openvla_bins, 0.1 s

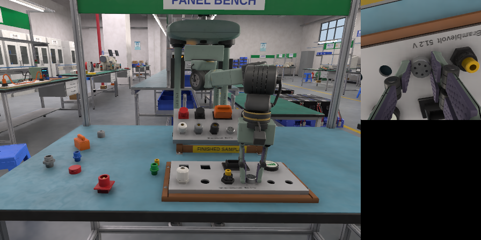R 186 143 593, -1 97 26, -98 -6 19, 27. Base. Camera 336, 1 -97 -26

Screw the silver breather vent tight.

128 128 128 128 168 139 42 128 128 128
